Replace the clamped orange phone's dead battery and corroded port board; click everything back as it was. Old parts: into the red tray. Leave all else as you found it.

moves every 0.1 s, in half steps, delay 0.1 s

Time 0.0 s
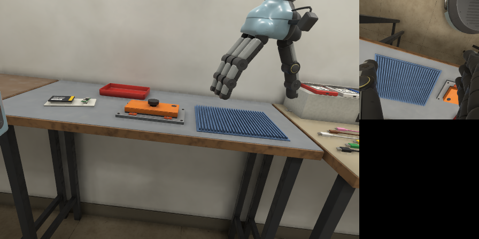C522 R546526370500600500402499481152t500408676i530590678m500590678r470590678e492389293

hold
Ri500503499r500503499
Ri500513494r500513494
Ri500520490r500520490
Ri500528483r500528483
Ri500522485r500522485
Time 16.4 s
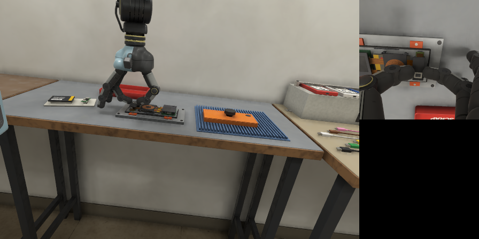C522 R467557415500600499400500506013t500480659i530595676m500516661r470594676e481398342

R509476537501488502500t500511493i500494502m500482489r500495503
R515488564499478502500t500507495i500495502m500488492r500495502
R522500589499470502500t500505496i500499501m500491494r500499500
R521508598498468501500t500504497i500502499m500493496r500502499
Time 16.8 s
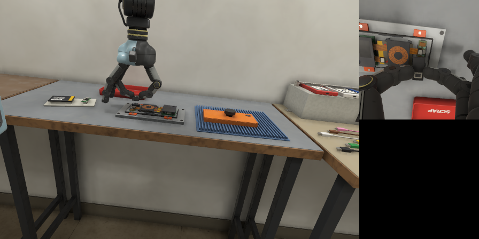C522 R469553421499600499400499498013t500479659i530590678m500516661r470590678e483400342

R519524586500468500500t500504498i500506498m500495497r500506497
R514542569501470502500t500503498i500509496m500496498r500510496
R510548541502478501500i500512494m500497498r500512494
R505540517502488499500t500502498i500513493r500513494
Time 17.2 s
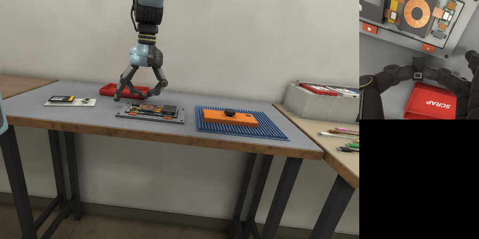C522 R472557439498600498403498476014t500479659i530595676m500516661r470595676e490414353

R503526503502494499500t500502499i500512493r500512493
R505516503i500511494m500497498r500511494
R509510502i500508495r500508495
R504508501i500506496m500498499r500506496
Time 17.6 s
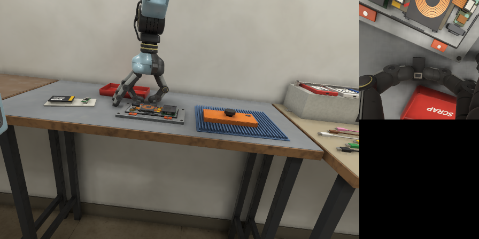C522 R473563441497600498405497470014t500479658i530610668m500516660r470610668e492419356

R502504499i500504497r500504497
Ri500504497r500503497
Rt500501499r500503498
Ri500503498r500502498
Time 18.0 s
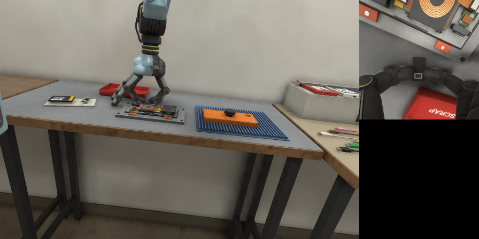C522 R474564441498600498405497470014t500479658i530616664m500517660r470617664e493419356

Rr500502499
Rt500501500i500500499m500499500
R500500500t500501500i500498502m500500501r500500499
Rt500499500m500501500
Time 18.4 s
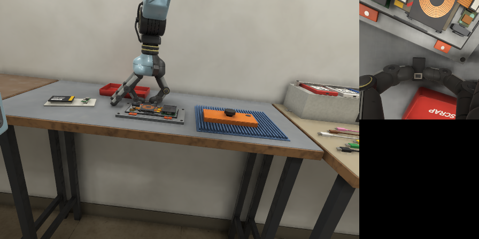C522 R474564441498600498405497470014t500479658i530618663m500517660r470618663e493419356

R500498500
Rt500498500m500502500r500497502
R500496500t500498500m500502500r500503497
R502488499499502498500t500495500m500506500r500505496
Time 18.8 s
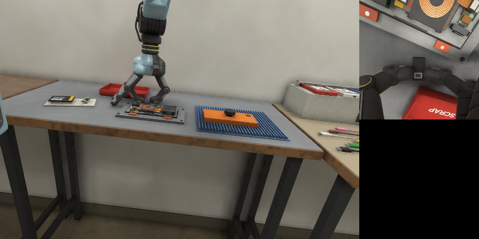C522 R474564441498600498405497470016t500478658i530618663m500518660r470613666e493419356

R503476497497506497500t500492500i500503497m500509500r500508494
R512462484495512497500t500490500i500505495m500511500
R525454465491518498500t500491500i500506495m500509500r500505496
R544460445489522497500i500505496m500506500r500505496
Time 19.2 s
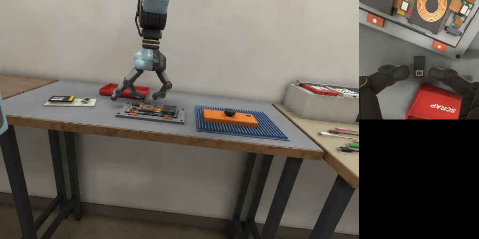C522 R476558439499600496403498475034t500470658i530620660m500528660r470618663e491416354

R557474431487526498500t500497500r500505495
R562490421487526498500i500501499r500505495
R567498416487528500500
R559504424487524500500
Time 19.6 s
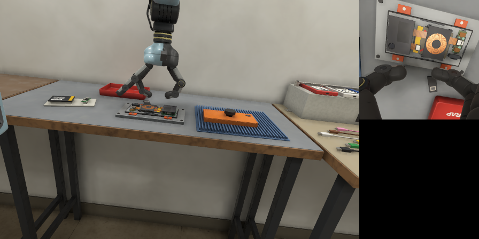C522 R487554425499599488400498493043t500466658i530624658m500532660r470623658e492410346

R548508438487520500500
R530514462492514500500i500502498
R514518483
R503518495
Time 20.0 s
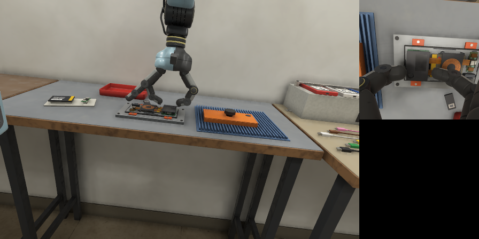C522 R496556414497598482400498506043t500466658i530623659m500532660r470624657e495409341

R498512501i500503497
R498506501
hold
hold
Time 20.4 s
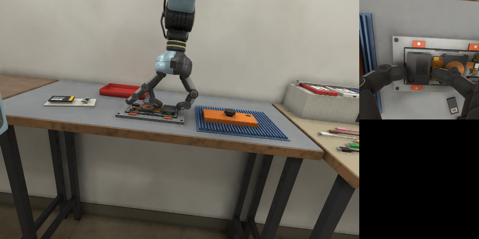C522 R496558414497598482400498506043t500466658i530623659m500532660r470624657e495410342

hold
Rt500505500i500502498m500496500
Rt500506500m500495500
Rt500506500m500495500
R500500500t500500499m500495500
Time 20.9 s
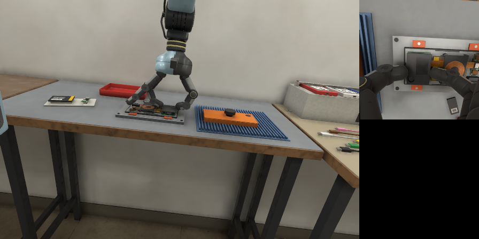C522 R496558414497598482400498506036t500469658i530622660m500528660r470624657e495410342

Rt500501499m500497499r500500501
Rt500506497i500500499m500490495r500496504
Rt500512495i500496503m500483491r500493506
Rt500514494i500493505m500480489r500493506
Rt500515494i500494505m500478489r500492506
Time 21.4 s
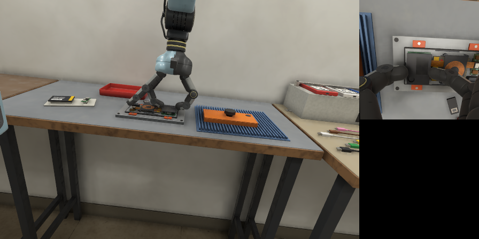C522 R496558414497598482400498506035t500469658i530619662m500527660r470623659e496410342

R500498500i500496503r500492506
R500496500i500498501r500492506
R500496500r500492505
R500494500i500498501r500492505
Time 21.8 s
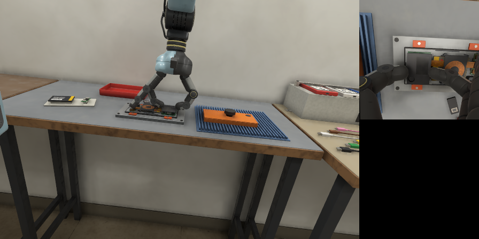C522 R496558414497598482400498506035t500469659i530610669m500527661r470615665e495410342

Ri500495503r500492505
R500492500i500494503r500492505
hold
R500492500i500496502r500492505
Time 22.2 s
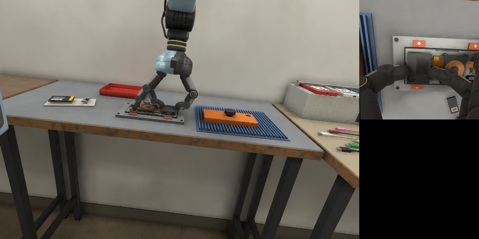C522 R496557414497598482400498506035t500469659i530605672m500527661r470611668e496410342

Ri500495502r500492505
Ri500495503r500492505
Ri500495502r500492504
Ri500496502r500495502
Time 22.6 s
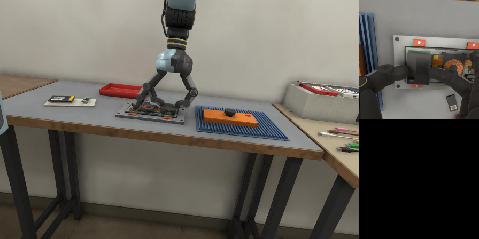C522 R496556415497598482400498506035t500469659i530600674m500527661r470604672e495409342

R499498498t500513493m500480489r500496502
R499486498t500509495i500498501m500485492r500494503
R500468500499500498500t500507496m500488494r500494503
R501452512499510498500t500505497m500491495
